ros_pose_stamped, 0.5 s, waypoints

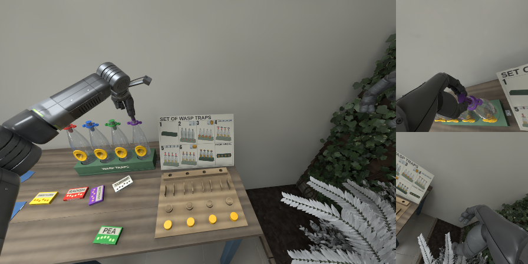R 378 -441 481, 0 0 -100, 100 -8 0, 52, tips 15 13 124, 24 80 125, 7 80 125, -10 40 66, -21 39 59. L 642 302 332, 3 2 -100, -89 -46 -4, 9, tips 14 -35 124, 23 -59 125, 6 -60 125, -10 -43 56, -22 -42 51. Base. Head 0 36. Camera 83 -1 645, 81 0 -59, 0 -100 0
right_pose: {position: {x: 0.3784, y: -0.4409, z: 0.4810}, orientation: {x: -0.736, y: -0.677, z: 0.000, w: 0.001}}
right_gripper: {position: 0.0518}
right_thumb: {thumb_x: 0.0154, thumb_y: 0.0133, thumb_z: 0.1243}
right_index: {index_x: 0.0242, index_y: 0.0803, index_z: 0.1252}
right_middle: {middle_x: 0.0067, middle_y: 0.0801, middle_z: 0.1252}
right_ring: {ring_x: -0.0098, ring_y: 0.0404, ring_z: 0.0662}
right_little: {little_x: -0.0210, little_y: 0.0394, little_z: 0.0593}
left_pose: {position: {x: 0.6422, y: 0.3021, z: 0.3317}, orientation: {x: -0.855, y: 0.519, z: -0.010, w: 0.017}}
left_gripper: {position: 0.0091}
left_thumb: {thumb_x: 0.0140, thumb_y: -0.0354, thumb_z: 0.1236}
left_index: {index_x: 0.0232, index_y: -0.0591, index_z: 0.1247}
left_middle: {middle_x: 0.0058, middle_y: -0.0600, middle_z: 0.1251}
left_ring: {ring_x: -0.0100, ring_y: -0.0431, ring_z: 0.0558}
left_little: {little_x: -0.0218, little_y: -0.0417, little_z: 0.0513}
base: {forward: 0.0000, left: 0.0000, turn_left: 0.000}
head: {pan: 0.002, tilt: 0.627}

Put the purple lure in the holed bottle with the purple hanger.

right_pose: {position: {x: 0.3784, y: -0.4409, z: 0.4809}, orientation: {x: -0.736, y: -0.677, z: 0.000, w: 0.001}}
right_gripper: {position: 0.0517}
right_thumb: {thumb_x: 0.0155, thumb_y: 0.0134, thumb_z: 0.1243}
right_ring: {ring_x: -0.0098, ring_y: 0.0404, ring_z: 0.0663}
right_little: {little_x: -0.0214, little_y: 0.0394, little_z: 0.0586}
left_pose: {position: {x: 0.6425, y: 0.3023, z: 0.3195}, orientation: {x: -0.855, y: 0.519, z: -0.009, w: 0.017}}
left_gripper: {position: 0.0000}
left_thumb: {thumb_x: 0.0145, thumb_y: -0.0439, thumb_z: 0.1211}
left_index: {index_x: 0.0225, index_y: -0.0546, index_z: 0.1234}
left_middle: {middle_x: 0.0058, middle_y: -0.0560, middle_z: 0.1238}
left_ring: {ring_x: -0.0102, ring_y: -0.0434, ring_z: 0.0556}
left_little: {little_x: -0.0211, little_y: -0.0408, little_z: 0.0521}
head: {pan: 0.004, tilt: 0.629}
